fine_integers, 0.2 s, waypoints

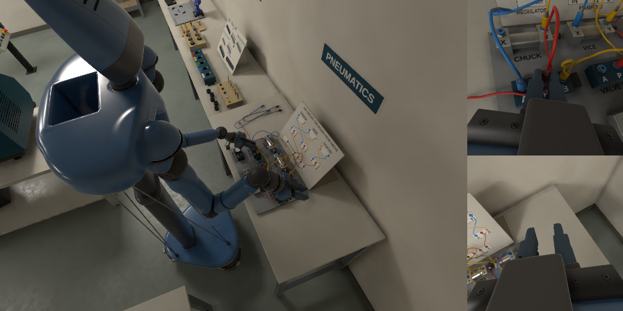R 504 -372 1217, 72 -26 -65, -34 -94 0, 26. L 499 166 876, 76 -30 -58, -37 -93 0, 11. Base. Camera 186 -726 2134, 11 56 -82, 94 -33 -10
50442,-37205,121703,26831,-4764,12449,2645,49926,16594,87574,25962,-5059,13492,1139,0,0,0

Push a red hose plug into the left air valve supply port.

50421,-37213,121713,26830,-4765,12452,2645,49938,16578,86815,25970,-5060,13484,43,2,-4,-3
